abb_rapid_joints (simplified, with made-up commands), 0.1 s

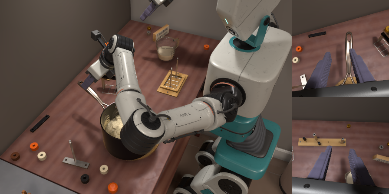R joints 143 33 -123 103 -80 64 64, 555 -160 276, 58 0 -81, 0 -100 0, 41. L joints 143 65 -123 119 -92 71 52, 507 301 237, 59 0 -81, 0 -100 0, 44. Torso joints 326. Base. Camera -90 881 941, 38 -61 -69, -85 -53 0
T_ROB_R: MoveAbsJ [143.2,32.9,-123.2,103.5,-80.1,64.2,63.9], v10, fine, tool0;
T_ROB_R: g_MoveTo 40.6;
T_ROB_L: MoveAbsJ [143.2,65.1,-122.8,119.2,-92.0,71.3,52.2], v10, fine, tool0;
T_ROB_L: g_MoveTo 43.9;
Set_torso [326.1];
Set_base [0.0,0.0,0.0];

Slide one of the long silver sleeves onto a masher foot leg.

T_ROB_R: MoveAbsJ [138.5,31.3,-124.3,99.8,-81.2,62.4,62.9], v200, fine, tool0;
T_ROB_R: g_MoveTo 31.6;
T_ROB_L: MoveAbsJ [140.2,64.6,-123.3,113.4,-91.9,69.4,47.6], v300, fine, tool0;
T_ROB_L: g_MoveTo 83.9;
